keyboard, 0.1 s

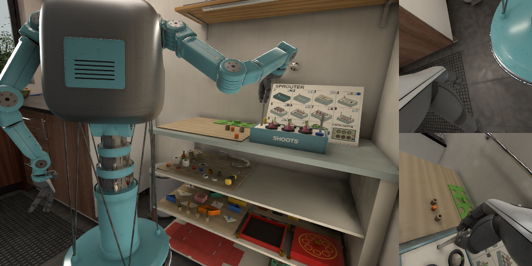R 303 60 978, -2 100 1, -13 -1 99, 10, tips 15 33 124, 24 56 126, 6 59 125. L -677 563 812, -12 83 -55, 8 -54 -84, 96, tips 15 12 123, 21 -106 124, 4 -106 125. Base. Camera 1007, 1 23 97, 100 -4 0

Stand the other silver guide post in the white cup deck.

R> f2 x10
